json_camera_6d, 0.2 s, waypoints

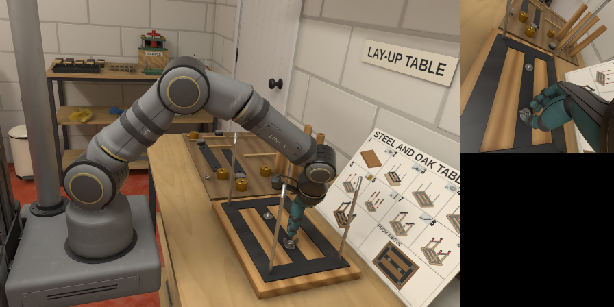R 150 188 847, -24 96 15, 23 -9 97, 16, tips 13 25 105, 20 54 106, 5 54 105. Base. Camera 571, 9 -91 -40
{"arm": {"position": [0.150, 0.188, 0.847], "rotation": [-0.942, -0.270, 0.198, 0.230, -0.093, 0.969], "gripper": 0.016, "thumb": [0.013, 0.025, 0.105], "index": [0.020, 0.054, 0.106], "middle": [0.005, 0.054, 0.105]}, "base": [0.000, 0.000, 0.000]}

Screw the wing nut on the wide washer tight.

{"arm": {"position": [0.148, 0.201, 0.853], "rotation": [-0.980, -0.198, 0.025, 0.051, -0.127, 0.991], "gripper": 0.017, "thumb": [0.013, 0.025, 0.105], "index": [0.020, 0.054, 0.106], "middle": [0.005, 0.054, 0.105]}, "base": [0.000, 0.000, 0.000]}
